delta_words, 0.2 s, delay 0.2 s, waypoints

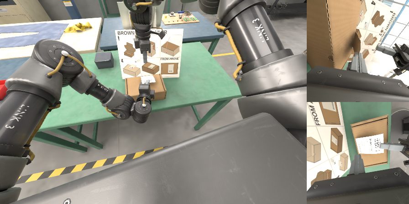R -45 355 509, 0 100 0, 19 0 -98, 0. L -31 427 410, 8 18 98, -4 -98 18, 0. Base. Camera 556, 0 83 55, 100 0 0

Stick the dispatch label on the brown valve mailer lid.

R right 5 down 40 near 19 open 1 L right 5 down 29 near 15 tipaway 0 close 1 B500500500
